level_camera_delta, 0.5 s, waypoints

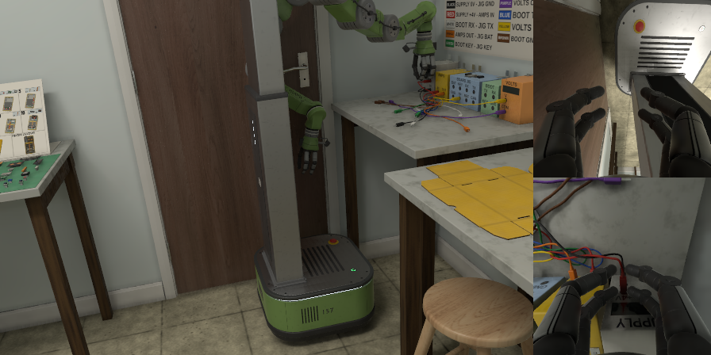R 624 364 2009, 0 100 0, -19 0 98, 10, tips 18 -14 146, 18 12 145, -18 15 145, -18 -14 145. L 97 705 1960, -25 97 -5, 19 0 -98, 50, tips 18 33 146, 18 -33 146, -18 -33 146, -18 33 146. Base. Camera 1305, -4 35 94, 99 10 0

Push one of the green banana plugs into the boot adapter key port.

R464496401500587500520t500491502i500511502m500508502r500490502 L499500499500500500501t500500500i500500501m500500501r500500501 B500500500
